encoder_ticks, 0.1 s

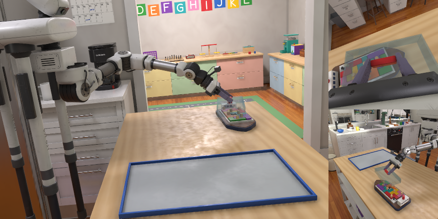R joints -65 102 101 94 103 32 -32, 920 152 142, 76 -13 -64, -17 -99 0, 60. Torso joints 621. Base. Camera 639 -1359 525, -2 97 -26, 100 0 -9
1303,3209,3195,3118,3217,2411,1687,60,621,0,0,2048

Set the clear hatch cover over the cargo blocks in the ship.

1326,3195,3219,3024,3248,2411,1648,50,621,0,0,2048
